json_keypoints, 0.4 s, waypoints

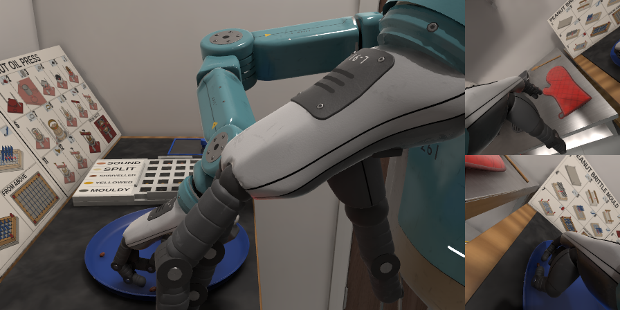R 523 -66 18, 5 -2 -100, 93 -35 5, 7, tips 18 32 106, 18 63 108, 7 44 74. L 446 244 237, 0 0 -100, -100 0 0, 96, tips 15 12 123, 21 -106 124, 4 -106 125. Base. Camera 517 422 391, -20 -92 -35, -98 21 0
{"right": {"points": [517.3, -64.0, 137.7, 510.9, -61.5, 17.2, 535.9, -70.9, 18.6], "thumb": [17.9, 31.5, 106.0], "index": [18.2, 62.5, 108.4], "middle": [6.6, 43.9, 74.0]}, "left": {"points": [445.9, 243.8, 356.7, 388.0, 243.6, 236.7, 504.0, 243.7, 236.8], "thumb": [15.2, 12.0, 123.1], "index": [21.2, -105.7, 124.2], "middle": [4.1, -106.2, 125.3]}, "base": [0.0, 0.0, 0.000]}

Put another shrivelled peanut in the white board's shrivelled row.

{"right": {"points": [518.6, -62.4, 130.7, 512.2, -59.7, 10.1, 537.5, -69.2, 11.6], "index": [18.2, 62.5, 108.3], "middle": [6.6, 44.0, 74.1]}, "left": {"points": [446.0, 243.8, 356.8, 388.0, 243.7, 236.7, 504.0, 243.8, 236.8]}, "base": [-0.2, -0.2, 0.000]}
